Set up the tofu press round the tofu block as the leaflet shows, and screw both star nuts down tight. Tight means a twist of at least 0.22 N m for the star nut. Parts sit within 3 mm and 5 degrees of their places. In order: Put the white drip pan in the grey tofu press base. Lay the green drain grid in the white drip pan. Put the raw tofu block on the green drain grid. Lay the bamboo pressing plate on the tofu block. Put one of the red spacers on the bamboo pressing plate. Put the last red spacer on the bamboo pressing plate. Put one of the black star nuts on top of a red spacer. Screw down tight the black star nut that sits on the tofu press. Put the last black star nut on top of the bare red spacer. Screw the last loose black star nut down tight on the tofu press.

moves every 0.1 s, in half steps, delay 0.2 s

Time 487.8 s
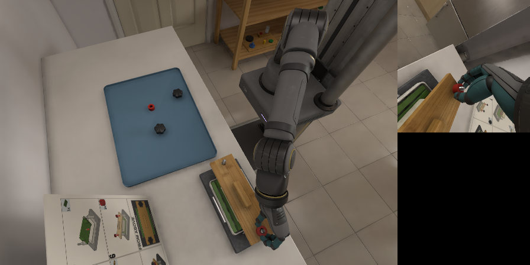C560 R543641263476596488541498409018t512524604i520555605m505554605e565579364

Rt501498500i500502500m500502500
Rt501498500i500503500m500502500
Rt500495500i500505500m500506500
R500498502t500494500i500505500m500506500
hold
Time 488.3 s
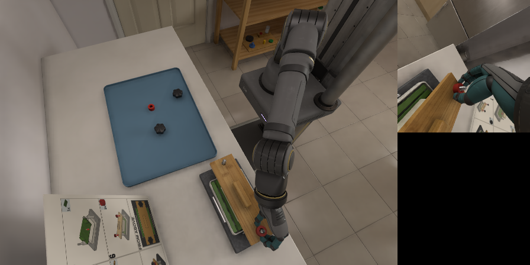C560 R542642262476596488541498409024t513521604i520559605m505558605e565580364

hold
hold
R500498502
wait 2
R500476502
R497454506t500497500i500502500m500502500
R482442525500502500500i500503500
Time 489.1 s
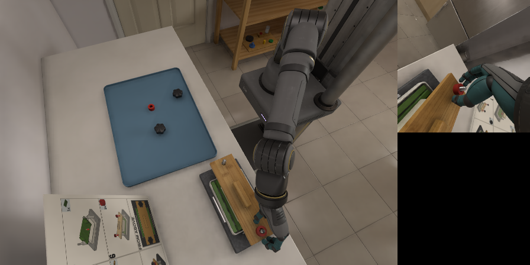C560 R543640263476596488541498409033t513517604i520562605m505563605e565579364

R461446552500508502500i500502500
R432468588500518502500
R414490615500526502500
R403510632500536500500
R400522635502542500500
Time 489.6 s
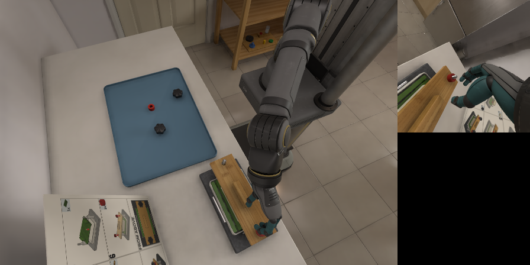C560 R533632276474596489533498406038t512514604i520565605m505564605e566572374

R400528635502546502500
R398530635502548502500
R398532635502548502500
R398532633502548502500
R398532633502548502500
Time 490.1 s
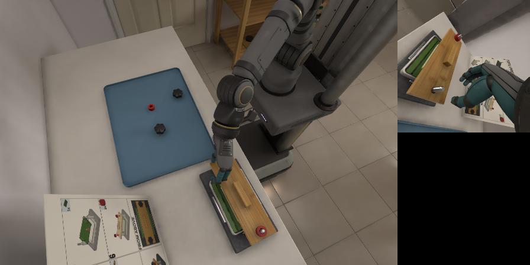C560 R510638306471596499499498400038t512514604i520565605m505564605e569565388

R398530633504548503500
R398530635504548503500
R398530635502546502500
R398528635502544502500
R398524635502542500500
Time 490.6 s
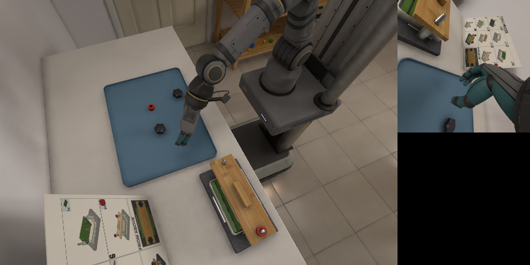C560 R488645335471595511463499407038t512514604i520565605m505564605e568564393

R403520630502536500500
R409514620502532502500e461514502
R427510597502524502500
R446504570502516502500
R469500541
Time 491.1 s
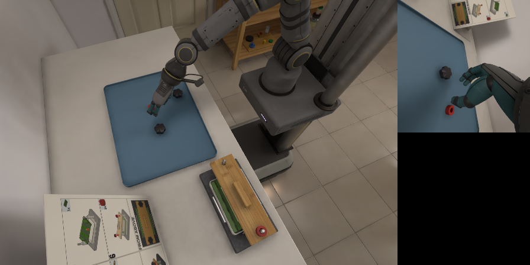C560 R468649363475595519440500420038t512514604i520565605m505564605e560567395

R487500518502504500500
hold
R500500500
hold
hold
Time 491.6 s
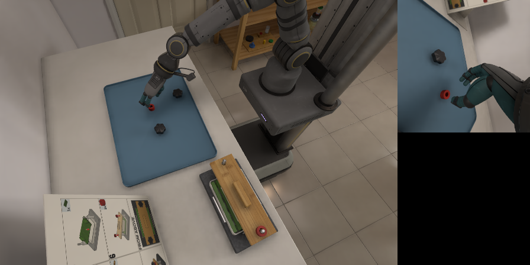C560 R464649368475595521437500423038t512514604i520565605m505564605e558568395

hold
R500500498
hold
hold
R498502500
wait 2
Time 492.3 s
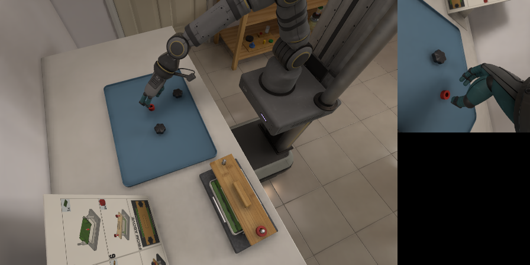C560 R464649368475595521437500423038t512514604i520565605m505564605e558568395

hold
R495518505
R488540510
R483560515
R481564517
R484554513
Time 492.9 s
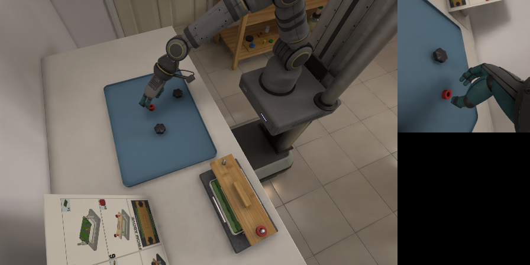C560 R463654369475595521436500423038t512514604i520565605m505564605e554570395

R488536510t500503500i500497500m500497500
R493520505t500509500i500492500m500491500
R497510504t500512500i500488500m500488500
R498504500t500509500i500491500m500492500
Rt501504499i500498499m500498499
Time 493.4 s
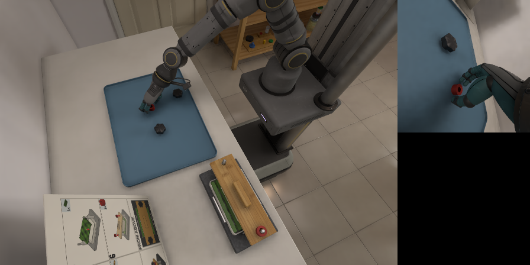C560 R460663371475595521437500423024t512521604i520558605m505557606e548573397

Rt501507498i499498499m500497498
Rt501510497i499497499m500496498
R500500502i499496499
Ri499495499m500495499
hold
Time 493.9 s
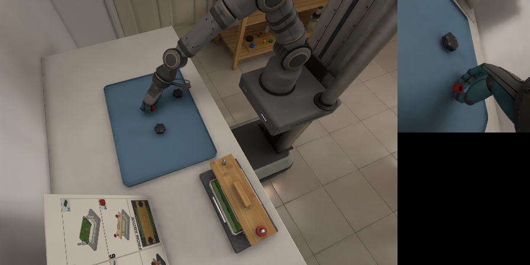C560 R460663371475595521437500423018t513525604i520556605m505554605e548573398

R500496500i499494499m500495498
R502478498
R507454493
R525430474498502500500
R547420451498504500500
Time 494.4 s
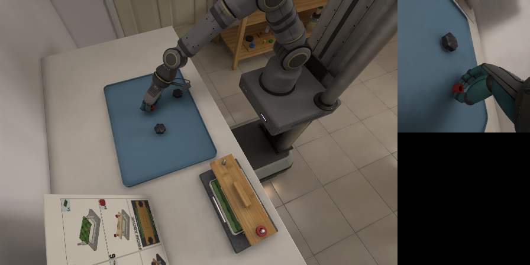C560 R460662371475595521437500423017t513524604i520555605m505554605e550572397

R571422427500508500500
R586430413500514500500
R591440406500520500500
R591450404500524500500
R592456400500528498500
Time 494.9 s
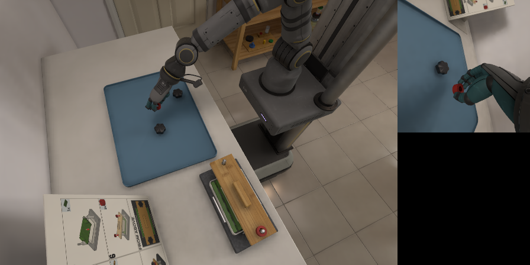C560 R473645357476595522432500426017t513524604i520555605m505554605e568565391

R597460397500532498500
R599462393500536500500
R599466393500538500500e543508461
R602470391500540500500t499509498i500496499m500497499
R602476391500540500500
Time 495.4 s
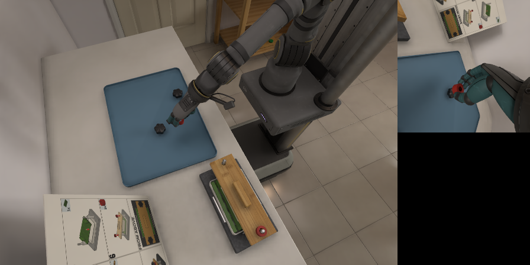C560 R495636335482595527417500444017t513524604i520555605m505553605e580564386

R599482397500538500500
R591486404500532500500
R574492423500524500500
R556496443500518500500
R532500467
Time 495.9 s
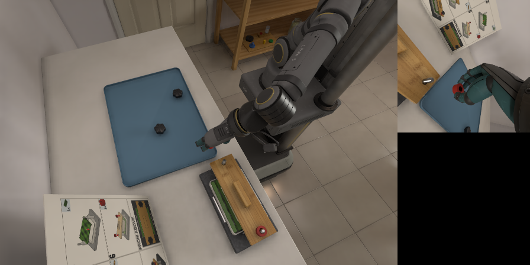C560 R518631311490595531404500471017t512525604i520555605m505554605e588570372

hold
hold
hold
hold
hold
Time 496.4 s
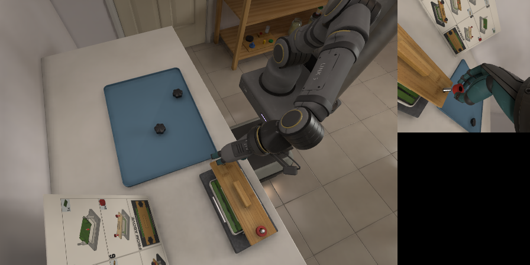C560 R522631306492595531403500475017t512525604i520555605m505554605e589572368

R497498504
Rt502509498
hold
R497498504
hold
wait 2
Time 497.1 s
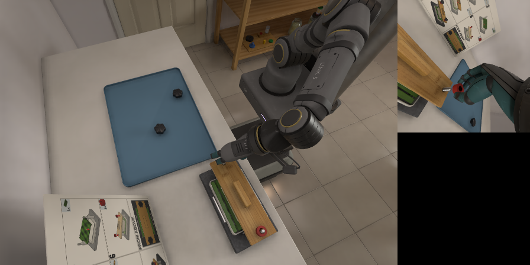C560 R522631307492595531403500475017t513525604i520555605m505554605e589572369

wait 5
R498500502498500500500
R498502502490500498500
R497506504484500497500
R499506504480500497500
R499508504480500497500i499495498
R500510502482500497500
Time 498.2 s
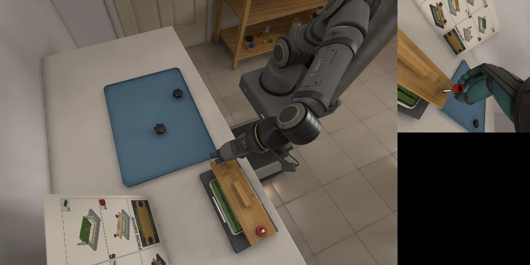C560 R522632307493597523403499475017t513525604i520555605m505554605e589570371

R500512502488500498500
R500512502
R498512502
R498512502
R498512502
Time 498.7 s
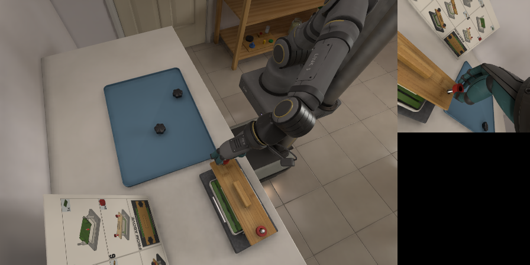C560 R522635306494599516403498475017t513525604i520555605m505554605e589569374

R498512502
R498512502
R498512502
R500512502
R498512502
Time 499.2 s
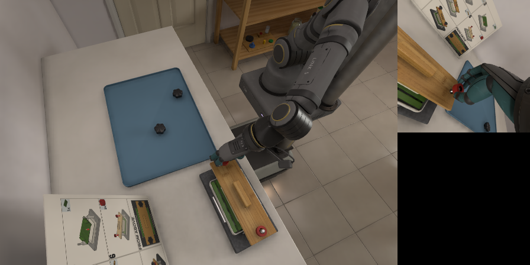C560 R522638306494599516403498475017t513525604i520555605m505554605e589569373

R498512502
R498514502
R500512502t500506498i499497499m500498499
R500510502t500501500i500499500m500499500
Rt500499500i500501500m500501500
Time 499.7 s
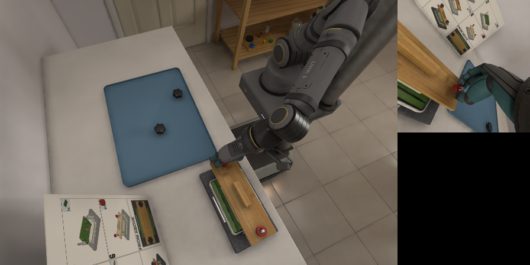C560 R522641307494599516403498475017t513525604i520555605m505554605e589570372

R498502502t500499500i500501500m500502500
Rt500498500i500502500m500502500
Rt500498500i500503500m500503500
Rt500494500i500506500m500506500
Ri500505500
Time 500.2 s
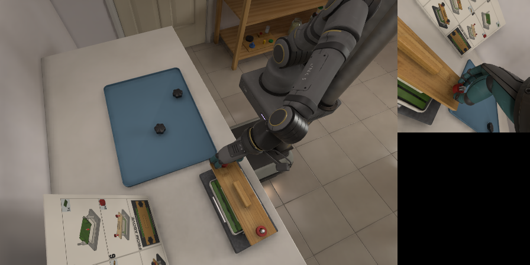C560 R522641307494599516403498475023t512522604i520558605m505557605e589570372

hold
R498494502
R498476502
R495460507t500496500i500503500m500503500
R479458527498502500500t500491500i500508500m500509500
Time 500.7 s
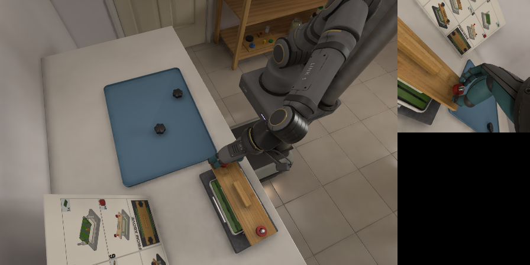C560 R522640307494599516403498475032t512517604i520562605m505562605e589570372

R458468554498504500500t500489500i500510500m500510500
R433484586498510500500
R415498609498514500500
R404508622496518499500
R402512625496522499500e476488532
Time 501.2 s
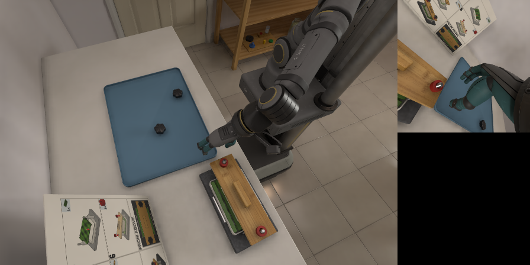C560 R512634319495599515402498480053t512506604i520572605m505572605e585566380

R401514627494524499500e479494519
R401514627494526499500
R401514627494526499500
R401514627494528499500
R401516627494528499500
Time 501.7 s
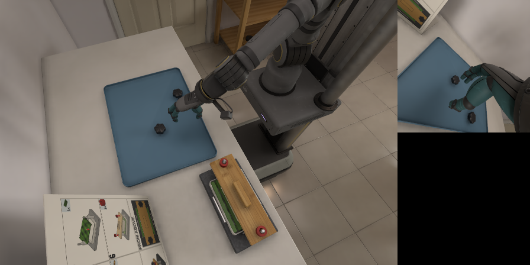C560 R489638350499599511400499500054t512506604i520573605m505572605e580564385

R401516627494528499500
R402516625496526501500
R401514627496526501500
R401514627493526503500
R401514627493526503500
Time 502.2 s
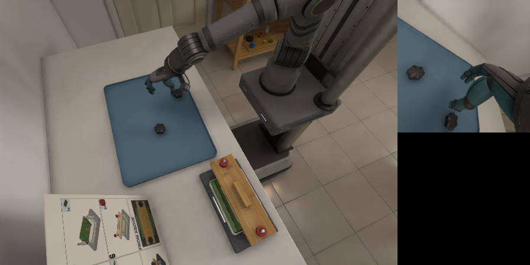C560 R467641378501600507402500521054t512506604i520573605m505572605e568568382

R402514625493526503500
R402512625496524501500
R402512625496522501500
R404510624495520503500
R409508618495518503500
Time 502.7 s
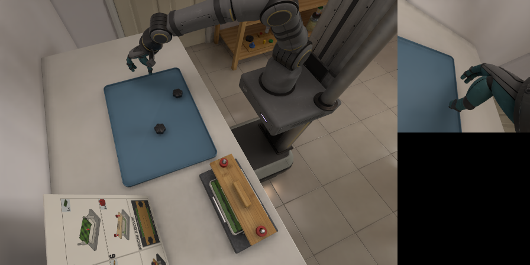C560 R445644406502600502408501539054t512506604i520573605m505572605e547577385

R419506606495516503500
R435504582498512502500
R454502557498508502500
R475500530
hold
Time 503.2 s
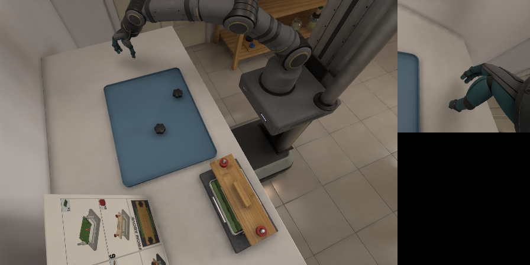C560 R430645425501600500412501548054t512506604i520573605m505572605e531590397

hold
R498498498
hold
hold
B500501500
B500506500
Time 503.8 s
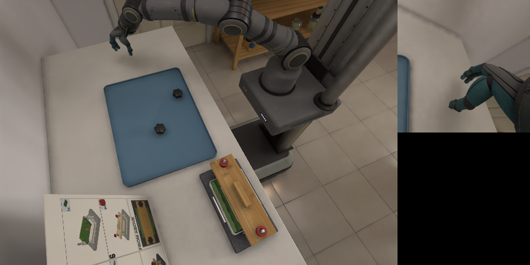C560 R430645426500600499412501548054t512506604i520573605m505572605e530592398

B499516500
B497527501
B496538501
B496547500
B495555500
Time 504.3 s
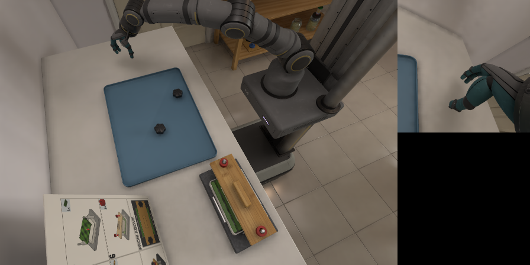C560 R434645417500600499412501548054t512506604i520573605m505572605e535592389

B495561501
B494565501
B494568500
B494569500
B494568501
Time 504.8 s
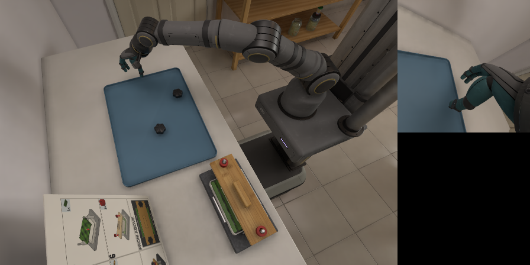C560 R449645388500600499412501548054t512506604i520573605m505572605e550592360

B494565501
B494561500
B495554500
B496546500
B497537501
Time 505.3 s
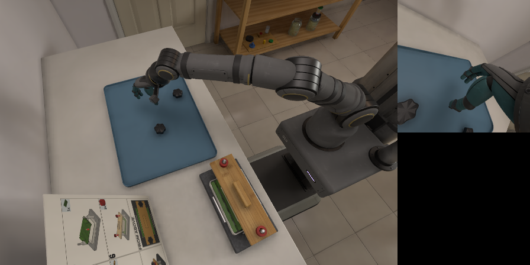C560 R464645360500600499412500548054t512506604i520573605m505572605e565592331

R499500504500500500500 B498527501
R499500504 B498516500
hold
hold
hold
